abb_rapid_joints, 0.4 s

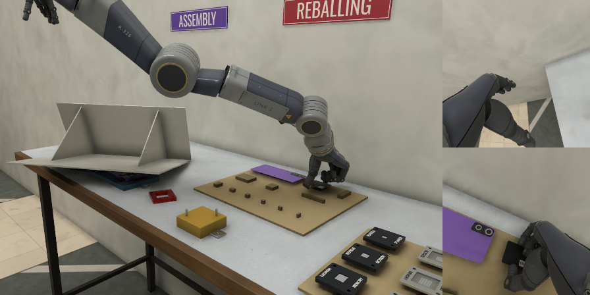R joints 58 56 23 14 18 -47 -52, 460 -677 10, 8 15 -98, 87 -49 0, 25, tips 16 18 107, 16 74 108, 6 43 74, -10 40 66, -22 39 59. L joints 61 91 -54 101 75 -96 35, 493 278 446, 0 0 -100, -100 0 0, 96, tips 15 12 123, 21 -106 124, 4 -106 125, -13 -107 122, -28 -104 102. Torso joints 669. Base. Camera -424 -785 335, 89 38 -25, 40 -92 1
T_ROB_R: MoveAbsJ [57.8,55.6,22.9,13.9,18.2,-47.5,-52.3], vmax, fine, tool0;
T_ROB_R: g_MoveTo 25.1;
T_ROB_R: Set_thumb [16.5,18.3,106.6];
T_ROB_R: Set_index [16.4,73.6,107.8];
T_ROB_R: Set_middle [6.1,43.3,74.1];
T_ROB_R: Set_ring [-10.0,40.1,65.8];
T_ROB_R: Set_little [-21.7,38.6,59.2];
T_ROB_L: MoveAbsJ [60.6,91.1,-53.8,101.3,74.7,-96.1,35.0], vmax, fine, tool0;
T_ROB_L: g_MoveTo 96.0;
T_ROB_L: Set_thumb [15.1,12.0,123.1];
T_ROB_L: Set_index [21.1,-105.7,124.2];
T_ROB_L: Set_middle [4.0,-106.2,125.3];
T_ROB_L: Set_ring [-12.5,-106.9,121.5];
T_ROB_L: Set_little [-28.1,-104.4,102.2];
Set_torso [669.5];
Set_base [0.0,0.0,0.0];

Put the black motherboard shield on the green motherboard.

T_ROB_R: MoveAbsJ [57.7,55.3,22.8,14.9,18.0,-48.1,-51.9], vmax, fine, tool0;
T_ROB_R: g_MoveTo 9.2;
T_ROB_R: Set_thumb [16.4,22.6,105.9];
T_ROB_R: Set_index [16.5,69.3,106.0];
T_ROB_R: Set_middle [6.1,43.3,68.8];
T_ROB_R: Set_ring [-10.0,40.1,60.7];
T_ROB_R: Set_little [-20.6,39.8,55.9];
